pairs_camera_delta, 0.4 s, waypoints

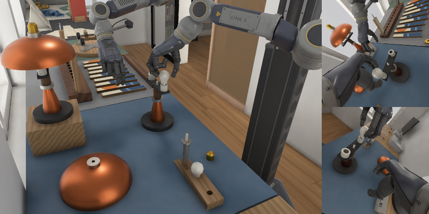R -161 -106 935, -1 86 51, 42 47 -78, 55, tips 15 12 124, 24 81 125, 7 81 125, -10 40 66, -21 39 60. L 14 -115 856, 0 86 51, 98 11 -18, 41, tips 15 -18 124, 24 -74 125, 6 -74 125, -10 -40 65, -21 -39 59. Base. Camera 1348, 0 -86 -51

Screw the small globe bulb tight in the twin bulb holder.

R: position x=+0 y=+0 z=+0 grip=-1 thumb thumb_x=+0 thumb_y=+0 thumb_z=+0 index index_x=+0 index_y=+0 index_z=+0 middle middle_x=+0 middle_y=+0 middle_z=+0 ring ring_x=+0 ring_y=+0 ring_z=+0 little little_x=+0 little_y=+0 little_z=+0 | L: position x=-1 y=+0 z=+0 rotation rx=+0.1 ry=-38.9 rz=-23.0 grip=+1 thumb thumb_x=+0 thumb_y=+1 thumb_z=+0 index index_x=+0 index_y=+0 index_z=+0 middle middle_x=+0 middle_y=+0 middle_z=+0 ring ring_x=+0 ring_y=+0 ring_z=+0 little little_x=+0 little_y=+0 little_z=+0 | base forward=+0 left=+0 turn_left=+0.0
